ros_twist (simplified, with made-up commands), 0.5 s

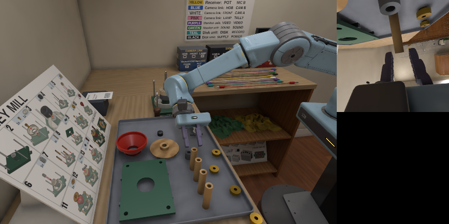R 689 271 90, -20 79 -58, -97 -24 0, 28. Camera 710 713 451, 8 -86 -50, -100 -9 0

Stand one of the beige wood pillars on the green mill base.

twist: {linear: {x: -0.012, y: 0.028, z: -0.022}, angular: {x: 0.00, y: 0.00, z: 0.00}}
gripper: {position: 0.028}
